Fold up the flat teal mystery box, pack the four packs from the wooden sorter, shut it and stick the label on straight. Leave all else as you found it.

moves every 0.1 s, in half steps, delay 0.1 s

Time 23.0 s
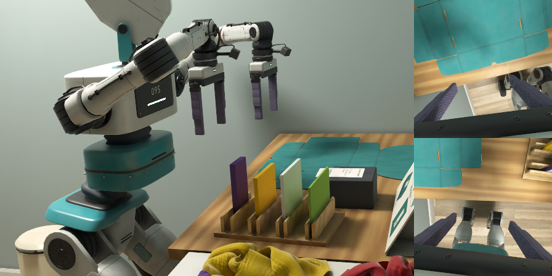C513 R495598685500600500458500409128e466540613 L539607764500600499458500409128e499547824

B503500566
B503500559
B502500551
B502500541
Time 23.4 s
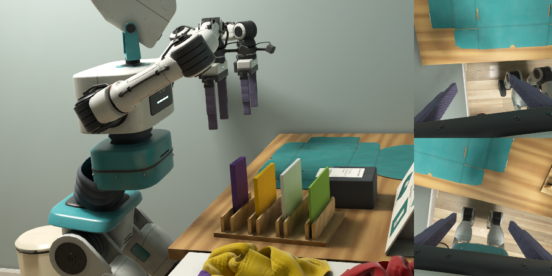C513 R501598699500600500476500403128e487540624 L528606785500600500477500403128e476547836

B502500530
L501500499 B501500518
hold
R500500497 L500500497
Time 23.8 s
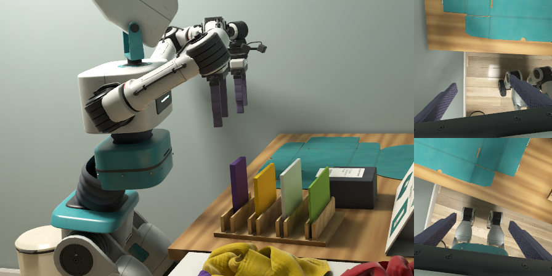C513 R502598705500600500484500401128e496540630 L522606793500600500485500401128e464546840

R500500497
hold
hold
L500460500
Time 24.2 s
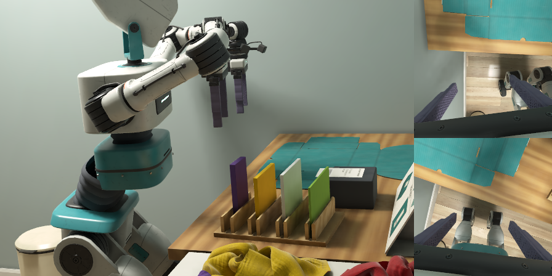C513 R502598704500600500484500401128e496540630 L522606793500600500485500401128e464546840

L500422500
L500408500
L500416500
L500448500
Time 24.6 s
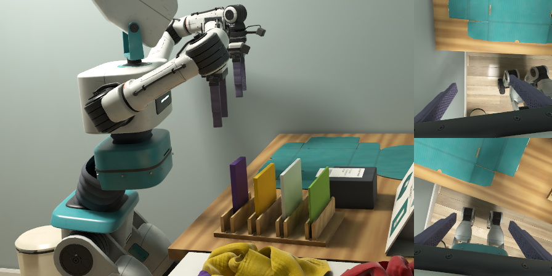C513 R502598704500600500484500401128e496540630 L522590793500600500485500401128e463539837

hold
hold
hold
hold
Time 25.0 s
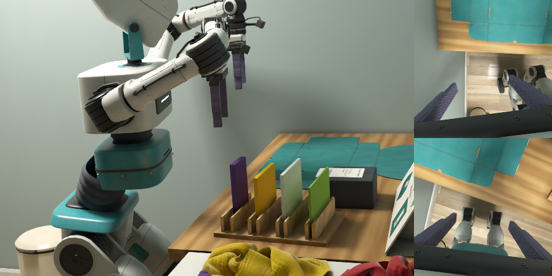C513 R502598704500600500484500401128e496540630 L522586793500600500485500401128e462535835

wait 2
L500500503499498499500
L505502507494494497500
L508506512491492498500
L511510518487488496500
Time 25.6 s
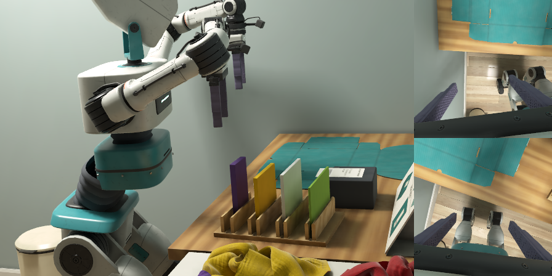C513 R502598704500600500484500401128e496540630 L523586793501600498487498401128e462537836

L514512518486486495500
L518516519483484495500e491548522
L521522516480482495500e490558523
L523528513477482495500e495570523
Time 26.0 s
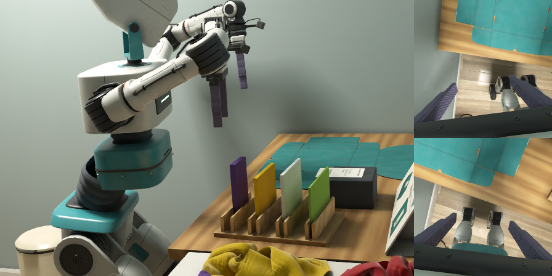C513 R502598704500600500484500401128e496540630 L526589797505599487497487401128e460546841

L529534507473484497500e504580520
L534540496473486497500e515586513
L539542481473488500500e524590506
L544542464472490501500e540590498
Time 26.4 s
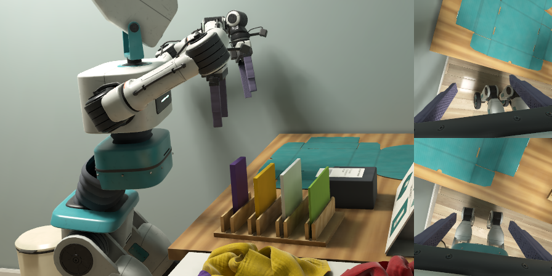C513 R502598704500600500484500401128e496540630 L532597799511594468509467406128e461564845

L549544450473494503500e550590486
L552538431476498502500e560584476
L554532414479502502500e571576464
L551534409487508502500e580560454
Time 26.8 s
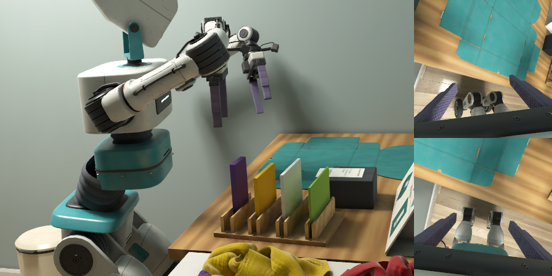C513 R502598704500600500484500401128e496540630 L542606787510586449514448416128e473584842

L546544414501516501500e584542447
L542548419511522499500e582524443
L537542420518526498500e581508438
L533530422524526495500e579496434
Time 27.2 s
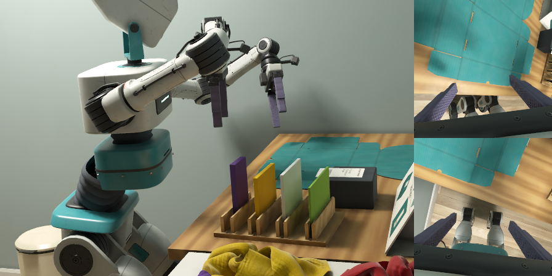C513 R502598704500600500484500401128e496540630 L553615768502585447505447415128e491594830

L531520425527524492500e573488432
L530512432528524490500e566476433
L528502439529522489500e558464437
L525496449529518486500e548462441
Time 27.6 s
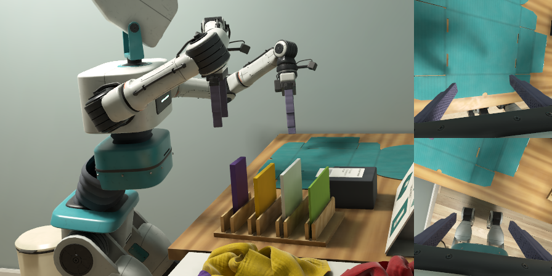C513 R502598704500600500484500401128e496540630 L560620751498594465485465407128e508591814

L522490458528516485500e539464446
L521488468525514488500e529468453
L517486475521510489500e524470459
L515488481516508488500e516476471
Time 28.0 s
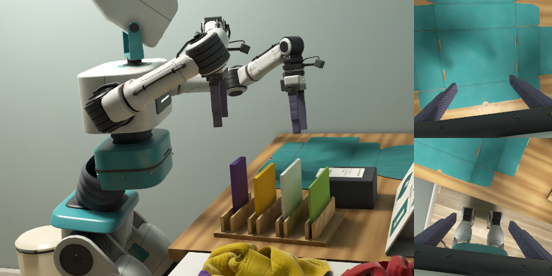C513 R502598704500600500484500401128e496540630 L565618741504599487470488405128e517583802

L511490488511506491500e510482480
L505494491507504495500
L503498497
hold
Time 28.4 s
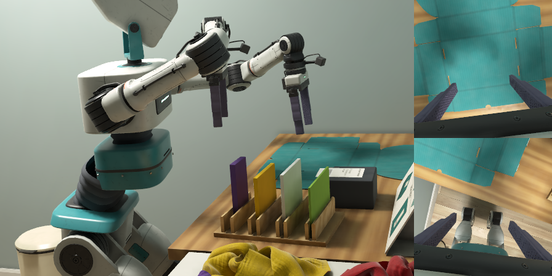C513 R502598704500600500484500401128e496540630 L567616738510599496466500406128e520579796

hold
hold
L500544500500500500472e494502516
L500588500e491522519
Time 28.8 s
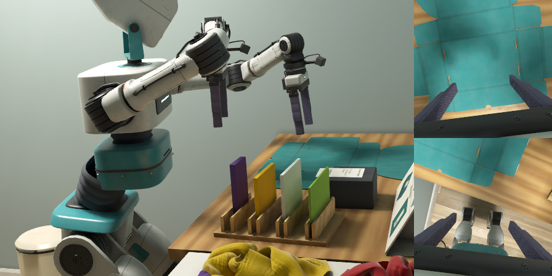C513 R502598704500600500484500401128e496540630 L567616738510599496466500406128e520579796

L499598501e491540513
L499588499e491538510
L500566500
R506502497500500500460 L501546501
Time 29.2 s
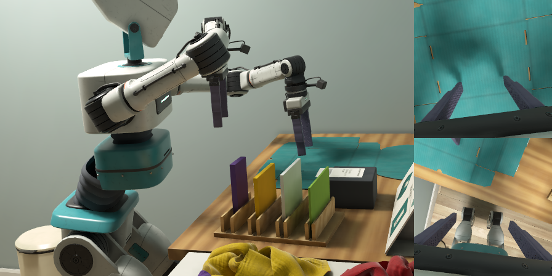C513 R502598704500600500484500401128e496540630 L567636738510599497466500406100e518585800

R539510484499502499460 L500524500
R575520468500504497460 L496516502
R592526462500506497460 L472516510501496501500
R590524461498506496460 L444516517501492501500
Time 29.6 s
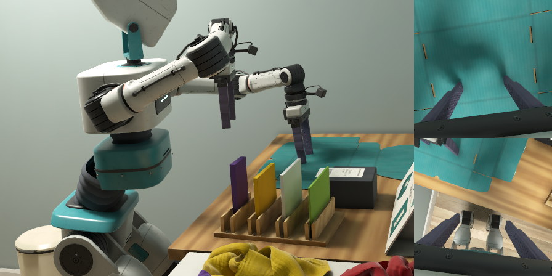C513 R510600701501600500483500402100e497543627 L567640738511599496465500406100e517587801

R589522462498506496460 L430516523501492501500
R592524462498504496460e504516493 L429516524503494503500
R593526463498504496460e504514498 L427516523503494506500
R593522463498506493479 L427516523503492506500
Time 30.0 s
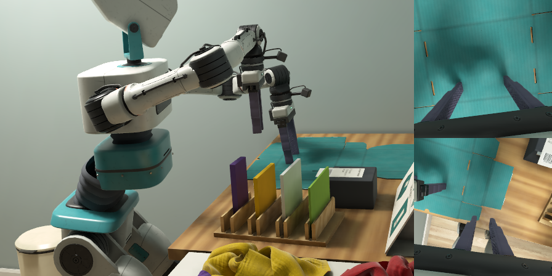C513 R530605692503600499479500402021e498548624 L555640741512599496471500404100e512589809

R592522462498506493500 L427516523502492504500
R590524463500504494500 L432516521502494504500
R592524465500504494500 L455516516
R585522466497506494500 L479516508
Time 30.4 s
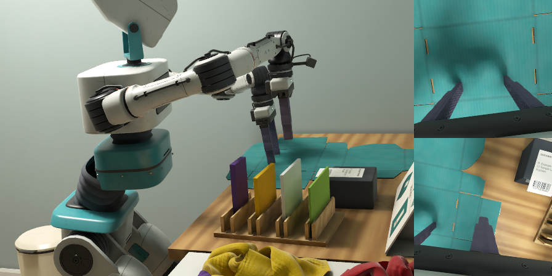C513 R550610683506600499475500403000e500553626 L541640746512599497476500403100e507590817

R553514481
R518504495
hold
hold
